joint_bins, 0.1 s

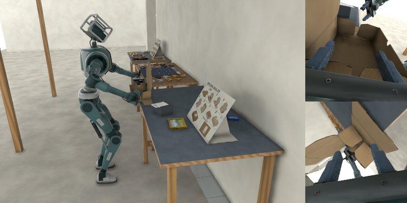R joints -40 79 6 107 161 -40 -2, 368 -299 898, 44 82 -36, -45 -15 -88, 55. L joints 27 49 -51 92 -37 57 -100, 408 99 903, -1 -99 -11, -100 1 0, 81. Torso joints 410. Base. Camera 172 -2210 1567, 14 93 -34, 99 -16 -2

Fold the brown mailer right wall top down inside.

124 111 135 127 115 124 116 127 128 128 128 128 128 128 128 190 128 128 128 128
